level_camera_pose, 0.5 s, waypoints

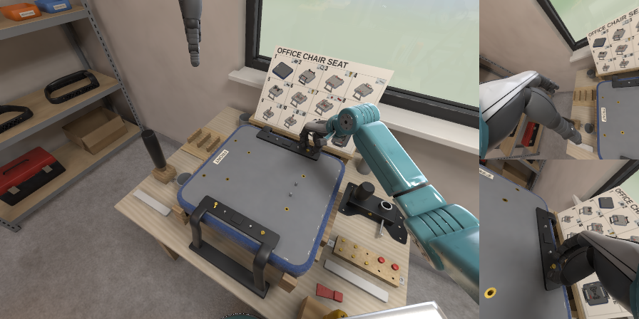R 235 502 501, 0 100 0, -32 -1 95, 27, tips 15 26 124, 24 67 125, 6 68 125. L -87 156 433, 0 100 0, 14 0 -99, 96, tips 15 12 123, 21 -106 124, 4 -106 125. Base. Camera 745, 0 75 67, 100 0 0
R559626375500600500468499595027t500500500i500500500m500500500 L478539358500600500514500401096t500500500i500500500m500500500 B500500500

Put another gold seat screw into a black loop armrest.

R566614367500600500462500592027t500501500
